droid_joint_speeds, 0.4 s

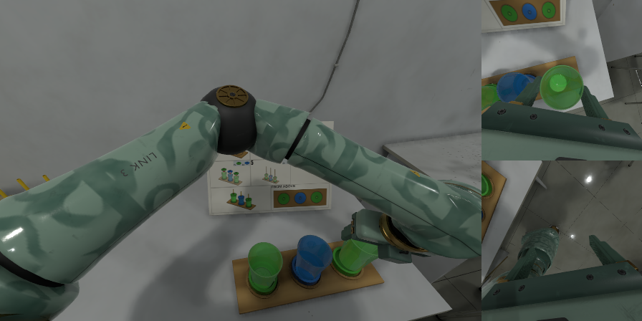R joints 65 83 -33 141 154 -136 111, 324 -336 235, 0 -1 -100, -4 -100 1, 102. L joints 113 -9 -106 85 108 -94 134, 503 -99 158, 40 7 -92, 17 -98 0, 73. Torso joints 247. Base. Head 27 37. Camera 183 39 540, 71 36 -60, 46 -89 0

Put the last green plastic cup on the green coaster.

[0.00, 0.00, 0.00, 0.00, 0.00, 0.00, 0.00, 0.07, -0.02, -0.05, -0.03, 0.02, -0.02, 0.01, 0.07, 0.36, 0.000, 0.000, 0.000, 0.000, 0.00, 0.00]
